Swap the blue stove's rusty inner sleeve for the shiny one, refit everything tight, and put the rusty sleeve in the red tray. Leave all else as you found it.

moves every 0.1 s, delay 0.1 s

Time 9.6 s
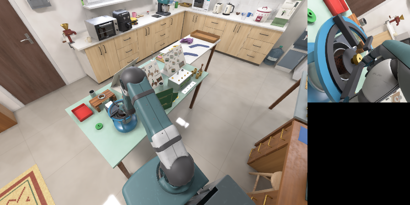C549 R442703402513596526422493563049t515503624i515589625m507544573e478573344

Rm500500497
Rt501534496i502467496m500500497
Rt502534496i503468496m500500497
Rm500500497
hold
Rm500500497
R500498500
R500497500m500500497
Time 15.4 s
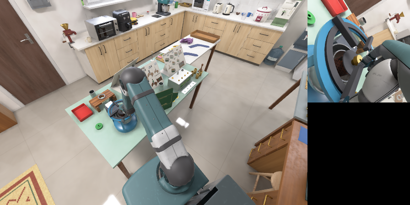C549 R441703402512596524424494565048t515502625i515587625m507544571e478573343

Rm500500497
Rm500500497
hold
R500498500498500499500t501532497m500500497
R500493500496500498500
R499486501493500496500m500500497
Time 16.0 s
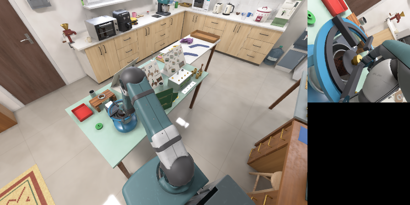C549 R441703402513597522424496565048t516503625i516587625m507544566e478572343

R499480501490500494500
R498478503487500493500
R496477505486501492500m500501498
R495475506486501492500
R494476507487501492500
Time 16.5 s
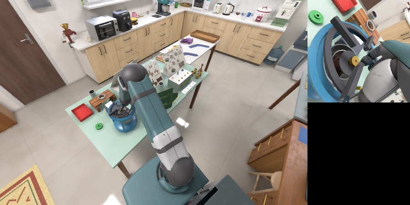C549 R440693402525597502426518564048t516503625i516587625m507545563e480566340

R492477508487501493500
R491479509487502493500
R491480510486502492500
R490480510486502492500
R489481511487503492500
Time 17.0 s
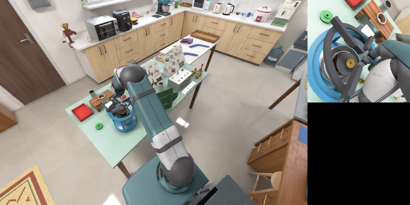C549 R436681406538590477432544559049t516503625i516587625m507545562e477573343

R488482511487503493500
R489484511488503493500
R490486510490502493500
R493490507493501495500
hold
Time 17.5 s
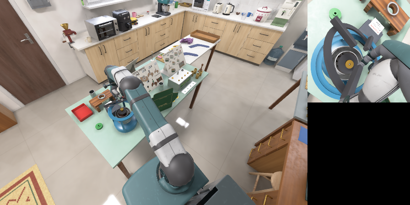C549 R431673411547577457442564550049t516503625i516587625m507545562e472593349

R499497500499500499500
hold
R500498500500500500500
hold
hold
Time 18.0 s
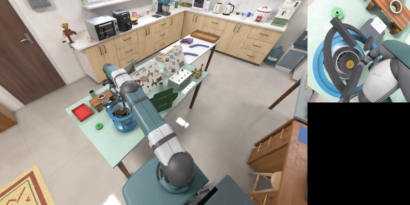C549 R431672411548576456443565549048t515503625i516587625m507545562e472595350

R500498500
R500496500
R500494500
R500492500
R500491500
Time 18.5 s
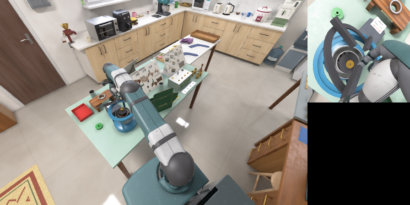C549 R431671411548575455443566549048t515503625i516588625m507545562e472595350

R500491500
R500493500
hold
hold
hold
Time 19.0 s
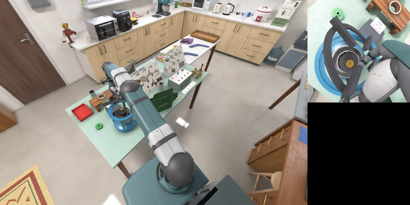C549 R431669411548575455443566549048t515503625i516588625m507545562e472594349

R501493501t503531497
R500487500
R499481496
R496479490501499501500
R491484477500496500500
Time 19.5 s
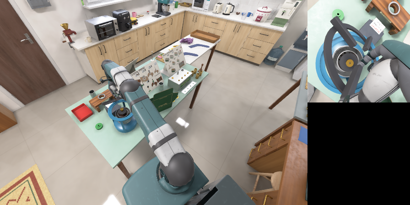C549 R430664409548575455443566549048t516503625i516588625m507545562e472588347

R488492465499495500500
R486497459499494499500
R486497459499494499500
R486498459499493499500
R486498459499493499500
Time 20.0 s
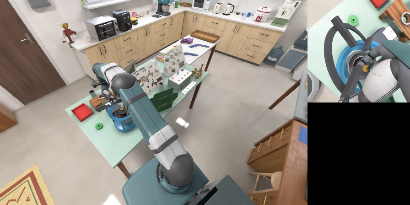C549 R424662390554573458440568541048t516503625i516588625m507545562e468574337

R486498460499493499500
R486499460499493499500
R486502460499493499500
R487506461499492499500
R488513463499493499500
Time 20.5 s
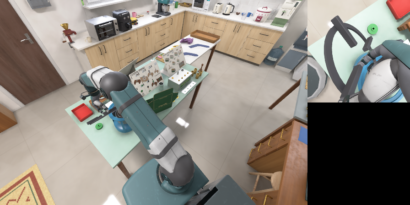C549 R416663368562570464437571530048t516503625i516588625m507545562e463567327

R489521467499494499500
R492529475499495499500
R494535483499496499500
R497539491
R499541496500499500500
